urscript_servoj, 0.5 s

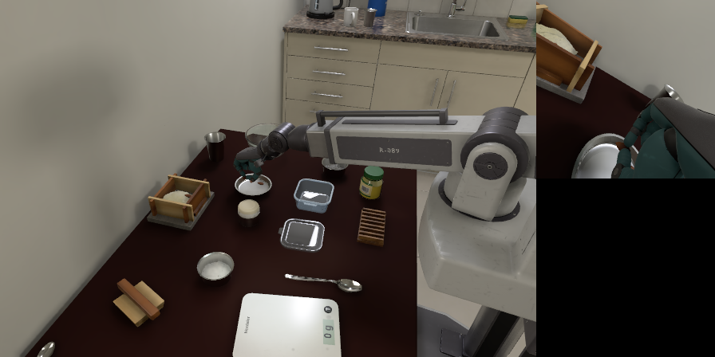R joints 11 74 41 -4 -31 6, 670 -112 43, 10 -2 -100, 96 -24 10, 0, tips 18 37 104, 19 56 104, 7 32 73, -8 29 66, -17 31 58. Torso joints 625. Base. Camera 203 786 768, 32 -74 -58, -92 -40 0
servoj([0.1926, 1.2896, 0.041, -0.0625, -0.5484, 0.0985])
rq_move(255)
set_thumb([0.018, 0.037, 0.104])
set_index([0.019, 0.056, 0.104])
set_middle([0.007, 0.032, 0.073])
set_ring([-0.008, 0.029, 0.066])
set_little([-0.017, 0.031, 0.058])
set_torso([0.625])
set_base([0.000, 0.000, 0.0000])

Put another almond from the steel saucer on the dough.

servoj([0.0318, 1.3826, 0.081, -0.3470, -0.7434, 0.5488])
set_thumb([0.018, 0.039, 0.102])
set_index([0.020, 0.053, 0.102])
set_ring([-0.008, 0.029, 0.064])
set_little([-0.017, 0.031, 0.059])
